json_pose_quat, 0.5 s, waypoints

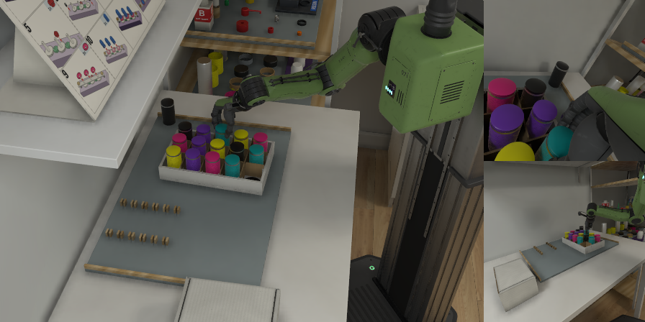R 419 -415 114, 15 1 -99, 17 -99 1, 37, tips 17 18 124, 24 70 126, 6 71 125, -10 43 56. Base. Camera 940 984 1293, -29 -69 -66, -92 38 0
{"arm": {"position": [0.419, -0.415, 0.114], "rotation": [0.000, -0.994, -0.084, -0.074], "gripper": 0.037, "thumb": [0.017, 0.018, 0.124], "index": [0.024, 0.070, 0.126], "middle": [0.006, 0.071, 0.125], "ring": [-0.010, 0.043, 0.056]}, "base": [0.000, 0.000, 0.000]}

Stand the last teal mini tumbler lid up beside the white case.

{"arm": {"position": [0.419, -0.415, 0.100], "rotation": [0.001, -0.993, -0.085, -0.076], "gripper": 0.022, "thumb": [0.017, 0.032, 0.121], "index": [0.023, 0.063, 0.124], "middle": [0.006, 0.065, 0.124], "ring": [-0.010, 0.042, 0.056]}, "base": [0.000, 0.000, -0.001]}
